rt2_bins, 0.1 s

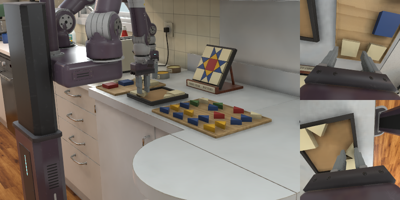R 340 8 50, -1 0 -100, -100 1 1, 27. L 520 214 57, 1 -1 -100, 4 100 -1, 70. Base. Camera -617 -1460 499, 54 80 -27, 82 -57 -4

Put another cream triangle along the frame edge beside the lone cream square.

0 127 128 125 128 128 128 191 128 128 128 128 128 128 65 128 128 128
